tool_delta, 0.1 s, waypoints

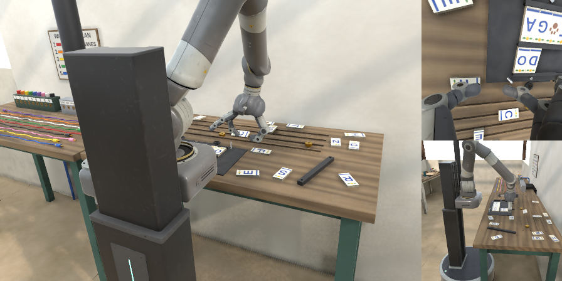R 97 461 1126, -16 98 9, -87 -18 45, 41, tips 0 -33 158, 30 124 157, 0 31 161, -30 125 157. Base. Camera 1382, -2 38 92, 100 6 0

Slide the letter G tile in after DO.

R449404477498500501501t500501500i500500501m500500500r500499500 B500500500
